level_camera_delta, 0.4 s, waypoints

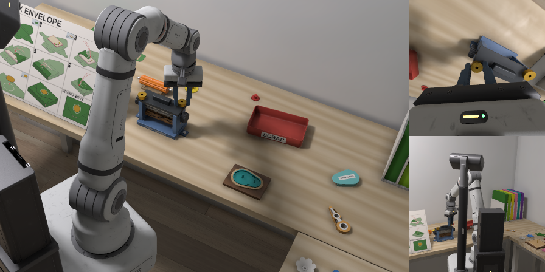R -3 1089 1242, 0 100 0, -100 0 -6, 26. Base. Camera 1205, 4 70 71, 100 -6 0

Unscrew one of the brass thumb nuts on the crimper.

R500501499500398500487 B500500500
